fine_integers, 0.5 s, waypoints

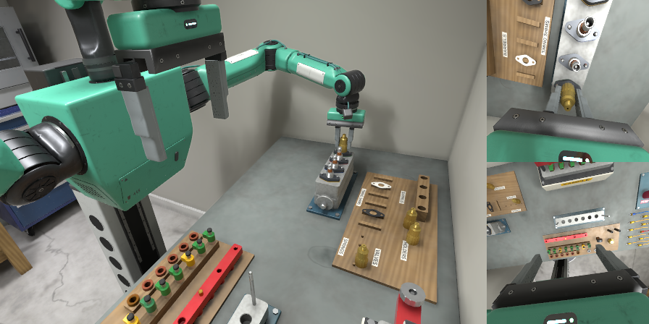R 465 -186 474, 0 0 -100, 0 -100 0, 110. L 522 475 145, 0 0 -100, -100 -4 0, 28. Base. Camera 674 -411 592, -47 73 -50, 87 49 -9
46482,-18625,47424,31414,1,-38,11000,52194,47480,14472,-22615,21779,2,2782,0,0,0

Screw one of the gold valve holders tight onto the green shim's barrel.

46467,-18636,47443,31424,0,-18,11000,52058,47573,14446,-7779,30419,44,1962,19,-13,-2
